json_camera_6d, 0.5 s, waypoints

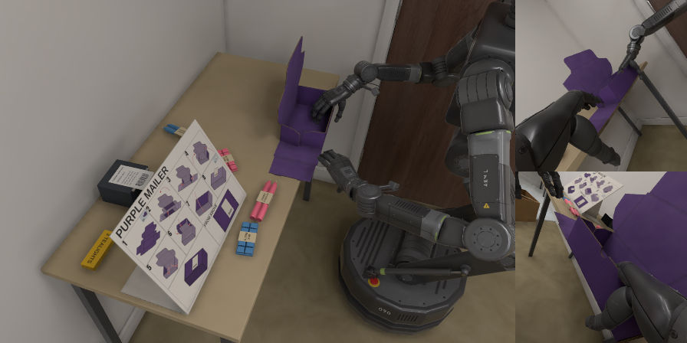R 263 -196 1575, -23 77 59, -88 9 -47, 79, tips 15 1 124, 21 92 126, 3 98 125, -13 93 121, -28 94 107. L 244 3 1329, -22 14 96, 27 96 -8, 96, tips 16 12 123, 21 -106 124, 4 -107 126, -13 -107 122, -28 -103 103. Base. Camera 1769, 1 -70 -71
{"right": {"position": [0.263, -0.196, 1.575], "rotation": [0.415, 0.629, -0.658, -0.879, 0.093, -0.467], "gripper": 0.079, "thumb": [0.015, 0.001, 0.124], "index": [0.021, 0.092, 0.126], "middle": [0.003, 0.098, 0.125], "ring": [-0.013, 0.093, 0.121], "little": [-0.028, 0.094, 0.107]}, "left": {"position": [0.244, 0.003, 1.329], "rotation": [0.936, -0.245, 0.254, 0.271, 0.960, -0.076], "gripper": 0.096, "thumb": [0.016, 0.012, 0.123], "index": [0.021, -0.106, 0.124], "middle": [0.004, -0.107, 0.126], "ring": [-0.013, -0.107, 0.122], "little": [-0.028, -0.103, 0.103]}, "base": [0.000, 0.000, 0.000]}

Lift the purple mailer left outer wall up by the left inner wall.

{"right": {"position": [0.267, -0.186, 1.585], "rotation": [0.416, 0.618, -0.667, -0.892, 0.133, -0.433], "gripper": 0.063, "thumb": [0.015, 0.001, 0.124], "index": [0.022, 0.092, 0.125], "middle": [0.004, 0.086, 0.127], "ring": [-0.013, 0.093, 0.122], "little": [-0.028, 0.094, 0.108]}, "left": {"position": [0.254, 0.066, 1.400], "rotation": [0.905, -0.294, 0.309, 0.223, 0.944, 0.245], "gripper": 0.096, "thumb": [0.015, 0.012, 0.123], "index": [0.021, -0.106, 0.124], "middle": [0.004, -0.107, 0.125], "ring": [-0.013, -0.107, 0.122], "little": [-0.028, -0.104, 0.102]}, "base": [0.000, 0.000, 0.000]}
